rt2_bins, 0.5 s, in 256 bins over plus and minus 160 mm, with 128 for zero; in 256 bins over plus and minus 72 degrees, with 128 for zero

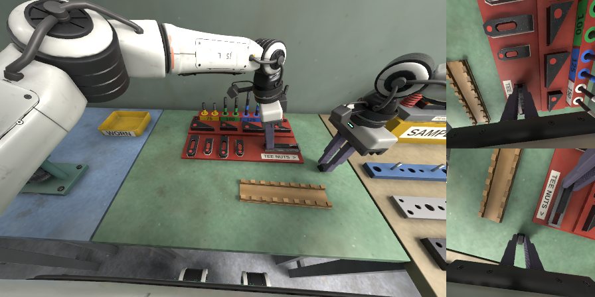R 431 -295 26, 0 0 -100, 99 14 0, 19. L 501 -131 39, 0 -24 -97, 100 0 0, 12. Base. Head 3 48. Camera 149 4 392, 67 3 -74, 5 -100 0

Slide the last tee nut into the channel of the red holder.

0 128 128 128 128 128 128 254 128 125 128 128 128 128 210 128 128 128 128 128
